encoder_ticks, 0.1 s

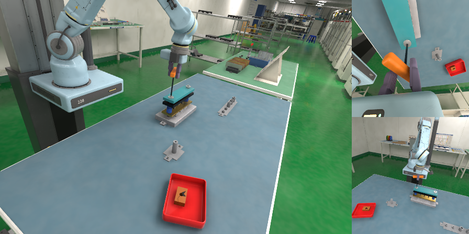R joints -33 30 -18 102 -5 58 85, 529 164 227, 0 -1 -100, 100 -1 0, 25. Torso joints 574. Base. Camera 900 -495 486, -40 76 -52, 84 53 13
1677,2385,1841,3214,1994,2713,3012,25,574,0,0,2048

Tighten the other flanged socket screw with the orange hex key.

1670,2387,1829,3216,2002,2714,3050,0,574,0,0,2048
